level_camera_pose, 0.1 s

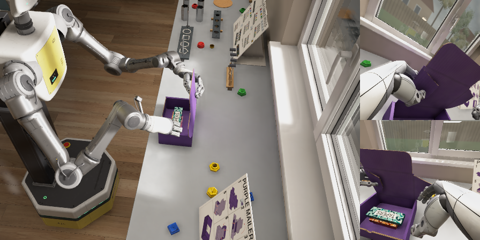R -31 1113 962, 15 85 50, 98 -5 -21, 68, tips 12 9 134, 25 93 135, 7 93 135, -12 93 132. L 85 1116 1171, 3 37 -93, -100 7 0, 3, tips 18 -44 132, 26 -62 135, 7 -64 134, -11 -69 130. Base. Camera 2056, 1 74 67, 100 -2 0
R492778491515585550598495479068t500500500i500500500m500500500r500500500 L521779543503537407400507500003t500500500i500500500m500500500r500500500 B500500500

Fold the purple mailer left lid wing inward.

R497777482520576562596496474068t500499500 L521779543503537407400507500000t494485494i498513495m499509496
